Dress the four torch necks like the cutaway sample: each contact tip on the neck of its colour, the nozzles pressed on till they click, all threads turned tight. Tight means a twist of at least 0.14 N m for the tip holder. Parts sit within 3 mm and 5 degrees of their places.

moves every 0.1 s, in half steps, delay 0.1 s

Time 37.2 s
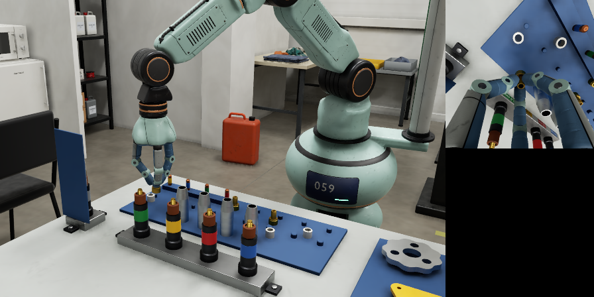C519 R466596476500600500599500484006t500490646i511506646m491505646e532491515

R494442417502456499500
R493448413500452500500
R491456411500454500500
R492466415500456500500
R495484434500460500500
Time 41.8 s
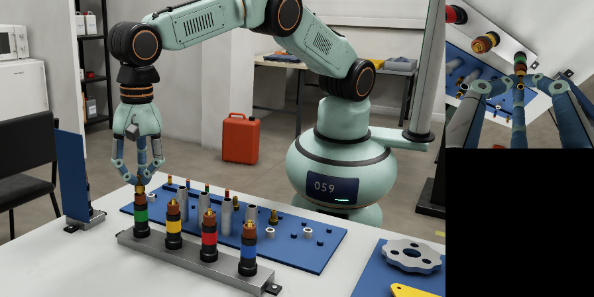C519 R464584446500600500415500552006t500490646i509508646m489503645e530506501

R500500500500618500500t501509495i487493492m513496493
R500500500500616500500
R500500500500618500500
R500500500500618500500
R500500500500610500500t501507497i489494494m510497495
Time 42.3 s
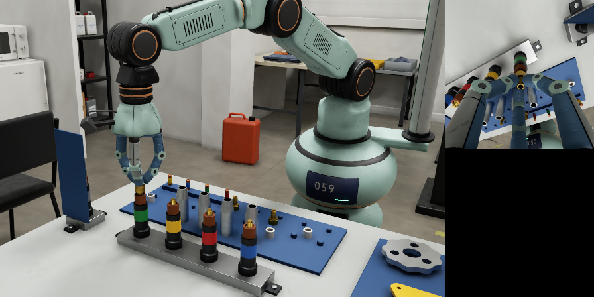C519 R463584445500600500509500600006t500490646i510507646m490504646e529507501

R500500500500568500500t500502499i496498498m503499499
R500500500500514500500t500499500i501501500m499500500
R500500500500452500500t500497500i502502500m497501500
R500500500500406500500t500495500i504503500m496502500
R501500502500386500500t500491500i507503500m494505500
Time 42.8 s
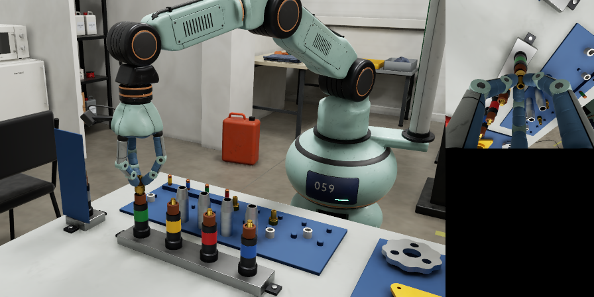C519 R463584445500600500544500590010t500488646i511508646m488505646e529507501

R501500502500382500500t500493500i506502500
R500500500500382500500t500496500i503501500m497503500
R500502500500382500500
R500502500500384500500
R498502501500384500500
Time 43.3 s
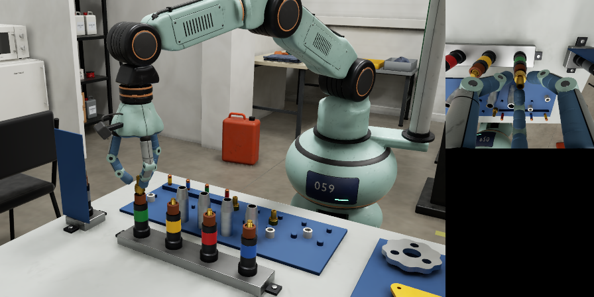C519 R463584446500600500440500580024t500480646i517511646m482509646e529507501

R498504501500384500500
R500506500500382500500
R500504500500384500500
R500504500500384500500
R500504500500384500500
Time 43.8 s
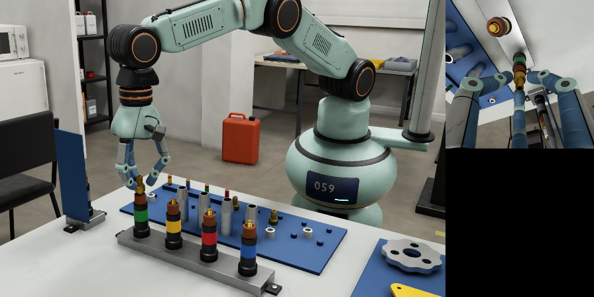C519 R463585446500600500402500481024t500480646i517511646m482509646e529507501

R500504500500382500500
R500504500500384500500
R500504500500382500500
R500504500500384500500
R500504500501382502500
